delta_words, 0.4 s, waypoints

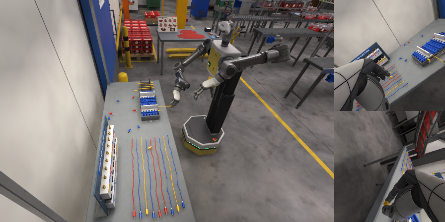R 99 1006 1175, -49 87 -9, 18 0 -98, 0, tips 17 40 134, 17 62 136, 7 47 74, -11 39 68. L 288 662 888, 0 100 0, 99 0 16, 104, tips 9 10 133, 25 -112 135, 6 -113 135, -11 -113 131. Base. Camera 1066, 4 68 74, 100 -5 0

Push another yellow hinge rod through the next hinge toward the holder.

R left 66 up 1 near 12 tipaway 0t502516494i503484494m500500501r500500500 L right 0 tipaway 0 B500500500
